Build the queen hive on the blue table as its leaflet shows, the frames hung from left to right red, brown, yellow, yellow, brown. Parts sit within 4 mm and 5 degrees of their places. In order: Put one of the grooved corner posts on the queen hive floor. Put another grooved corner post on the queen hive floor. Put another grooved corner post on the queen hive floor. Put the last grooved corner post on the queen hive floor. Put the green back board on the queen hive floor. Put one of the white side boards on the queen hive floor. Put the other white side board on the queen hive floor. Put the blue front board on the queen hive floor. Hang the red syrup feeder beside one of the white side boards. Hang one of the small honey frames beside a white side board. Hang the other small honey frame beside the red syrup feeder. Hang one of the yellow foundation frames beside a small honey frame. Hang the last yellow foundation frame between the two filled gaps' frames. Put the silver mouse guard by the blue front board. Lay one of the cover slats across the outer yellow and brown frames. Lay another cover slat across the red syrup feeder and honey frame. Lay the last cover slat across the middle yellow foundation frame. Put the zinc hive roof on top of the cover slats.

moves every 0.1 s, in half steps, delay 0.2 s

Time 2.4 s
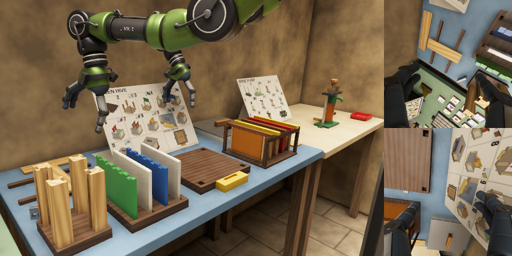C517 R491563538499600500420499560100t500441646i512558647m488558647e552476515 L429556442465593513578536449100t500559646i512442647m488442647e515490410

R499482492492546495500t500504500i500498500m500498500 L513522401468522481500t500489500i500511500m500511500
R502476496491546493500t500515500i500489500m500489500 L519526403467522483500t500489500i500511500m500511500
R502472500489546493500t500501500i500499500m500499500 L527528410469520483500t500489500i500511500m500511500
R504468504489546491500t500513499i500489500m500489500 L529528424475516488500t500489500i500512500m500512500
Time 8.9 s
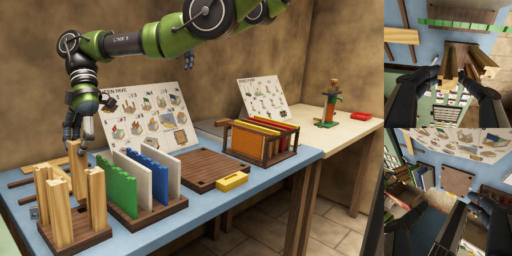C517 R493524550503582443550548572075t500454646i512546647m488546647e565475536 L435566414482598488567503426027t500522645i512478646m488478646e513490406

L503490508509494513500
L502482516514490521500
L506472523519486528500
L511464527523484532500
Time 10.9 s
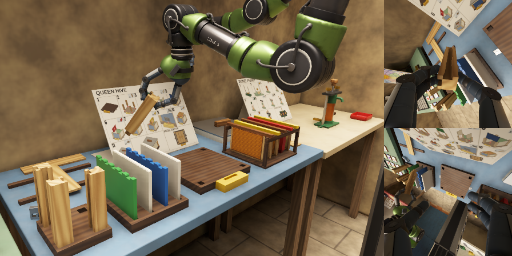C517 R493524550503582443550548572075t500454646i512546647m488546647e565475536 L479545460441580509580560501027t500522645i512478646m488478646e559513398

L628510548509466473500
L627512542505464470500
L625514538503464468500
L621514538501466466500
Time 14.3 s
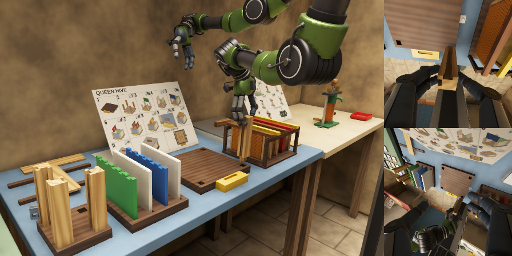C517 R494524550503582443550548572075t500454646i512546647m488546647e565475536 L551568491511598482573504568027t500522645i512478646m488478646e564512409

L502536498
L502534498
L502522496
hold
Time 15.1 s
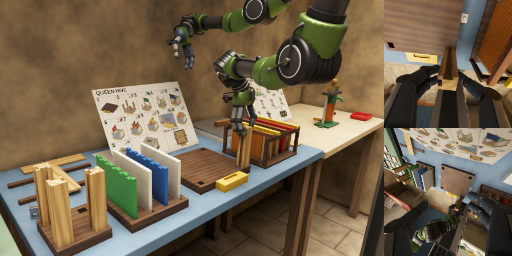C517 R494523550503582443550548572075t500454646i512546647m488546647e565475536 L551577491511598482573504568027t500522645i512478646m488478646e564512410

Lt500493498i500507498m500507498
Lt500501500i500501500m500501500
Lt500502500i500498500m500498500
Lt500502500i500497500m500497500
Lt500503500i500496500m500496500
Lt500506500i500494500m500494500
hold
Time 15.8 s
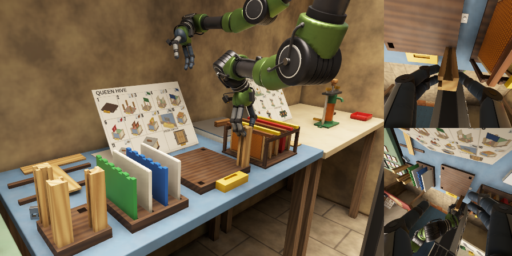C517 R493524550503582443550548572075t500454646i512546647m488546647e565475536 L551577491511598482573504568032t500525645i512476646m488476646e564512410

Li500496500m500496500
hold
hold
L502486498
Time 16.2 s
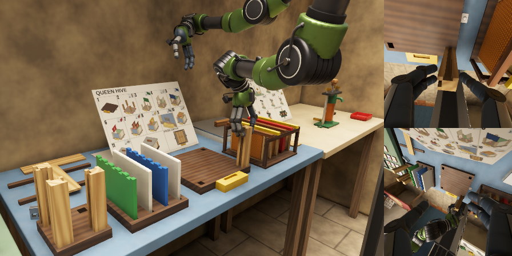C517 R494523550503582443550548572075t500454646i512546647m488546647e565475536 L551577491511598482573504568043t500531645i512471647m488471647e564512409

L502464498
L495440493500498500500
L485422487500494502500
L465422469500482502500
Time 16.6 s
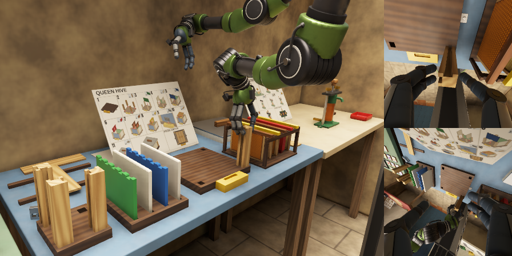C517 R494524550503582443550548572075t500454646i512546647m488546647e565475536 L551572491511598482573504568043t500531645i512470647m488470647e564512409

L439436448500470504500
L416456428500460504500
L400474412500456504500
L394486406501454506500
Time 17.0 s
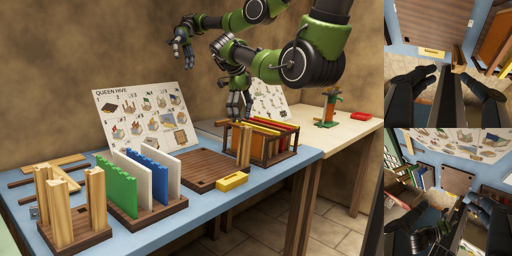C517 R494524550503582443550548572075t500454646i512546647m488546647e565475536 L542561485512598484563505578043t500531645i512470647m488470647e565513403

L393494401501454506500
L393498401499454508500
L393500399499454508500
L393502399499456508500
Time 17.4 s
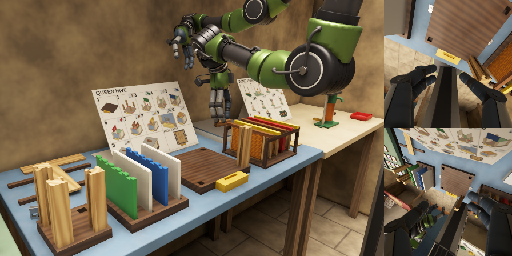C517 R493523550503582443550548572075t500454646i512546647m488546647e565475536 L524560469513598489540505592043t500531645i512470647m488470647e566515394

L393504397499456508500
L393502399499456508500
L393502397499456508500
L395502398497456508500
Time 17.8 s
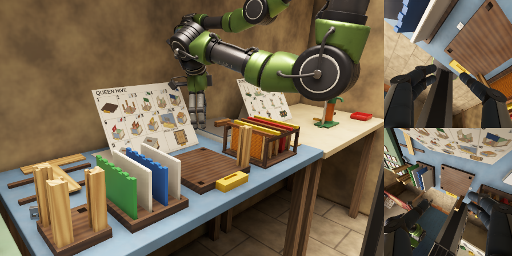C517 R494523550503582443550548572075t500454646i512546647m488546647e565475536 L506560453512599492515506599043t500531645i512470647m488470647e566515390

L395504396497456508500
L395504398499456508500
L395502396499456510500
L397502396499456510500
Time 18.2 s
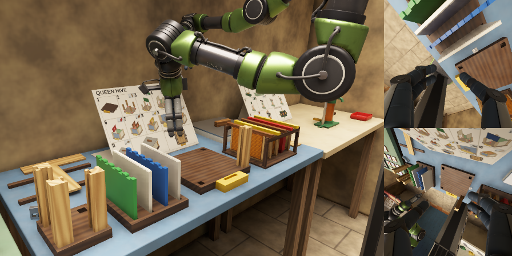C517 R493523550503582443550548572075t500454646i512546647m488546647e565475536 L488561436511599494489507599043t500531645i512470647m488470647e564515389

L400502394497454508500
L400502394497454508500
L400504394497454508500
L403508396499454510500
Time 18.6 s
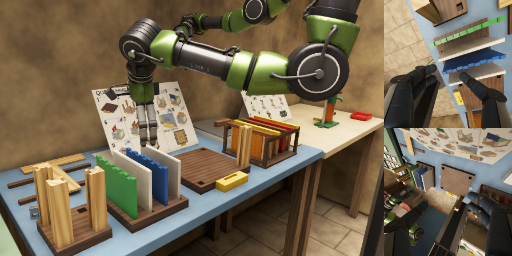C517 R493523550503582443550548572075t500454646i512546647m488546647e565475536 L471561419508600496463506593043t500531645i512470647m488470647e557514388

L409514403499454510500
L423516418499458508500
L442516436499468506500
L464512458500478504500
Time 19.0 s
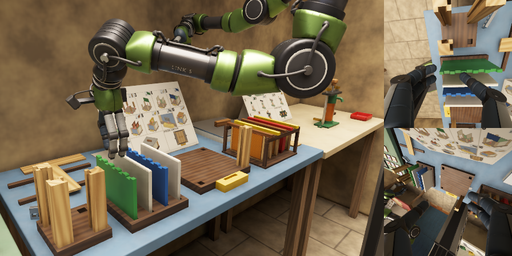C517 R493523550503582443550548572075t500454646i512546647m488546647e565475536 L455563403504600498440504580043t500531645i512470647m488470647e550512386

L482504478
hold
hold
hold
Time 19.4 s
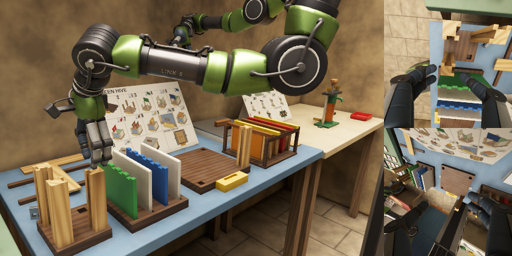C517 R493523550503582443550548572075t500454646i512546647m488546647e565475536 L450565398503600498432503574043t500531645i512470647m488470647e547512385

hold
hold
hold
L502500500
hold
L504500500
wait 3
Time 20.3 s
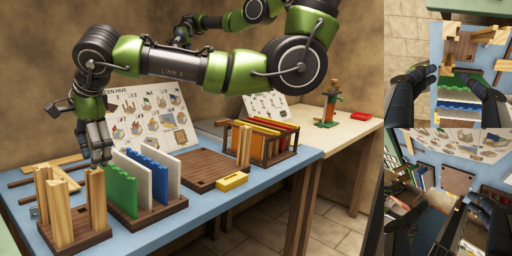C517 R493523550503582443550548572075t500454646i512546647m488546647e565475536 L450565398503600498432503574043t500531645i512470647m488470647e547512385

L502512500
L502526500
L502542498498500502500
L502548498
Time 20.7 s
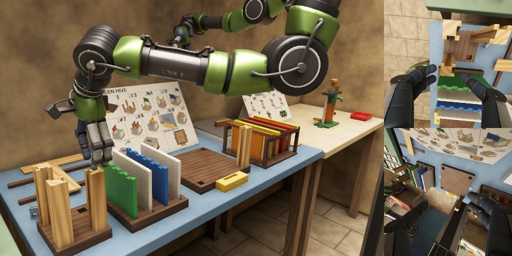C517 R493523550503582443550548572075t500454646i512546647m488546647e565475536 L450567398503600498432503574043t500531645i512470647m488470647e547512385

L504546498
L504538498500498500500
L502524498
hold
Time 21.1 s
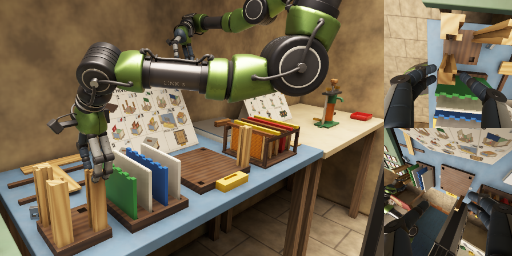C517 R493523550503582443550548572075t500454646i512546647m488546647e565475536 L450575398502600497432504573043t500531645i512470647m488470647e547512385

hold
Lt500496500i500504500m500504500
Li500505500m500505500
Lt500496500i500505500m500505500
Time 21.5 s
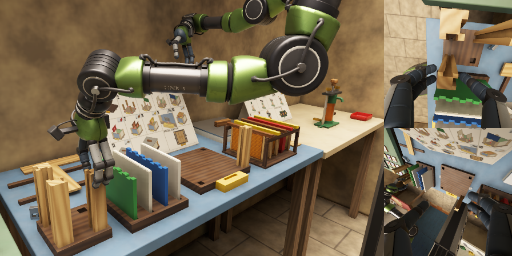C517 R493523550503582443550548572075t500454646i512546647m488546647e565475536 L450576398502600497432504573043t500530645i512471647m488471647e547512385

Lt500496500i500505500m500505500
Lt500496500i500505500m500505500
Lt500496500i500505500m500505500
Lt500496500i500505500m500505500
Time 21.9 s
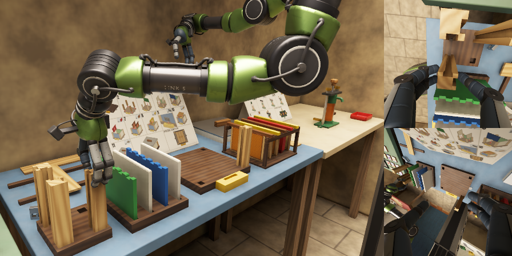C517 R493523550503582443550548572075t500454646i512546647m488546647e565475536 L450576398502600497432504573031t500525645i512477647m488477647e547512385

Lt500501500i500502500m500505500
Lt500497499i500503499m500502499
Lt500491497i500507498m500506498
Lt500484494i500511496m500510496
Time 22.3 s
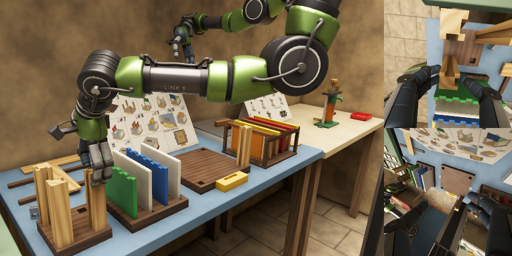C517 R493523550503582443550548572075t500454646i512546647m488546647e565475536 L450576398502600497432504573028t500525645i512479647m488480647e547512385

L502498500t500484494i500511496m500511496
L502494500t500485495i500512496m500512496
L502476500
L502456500
L502444498
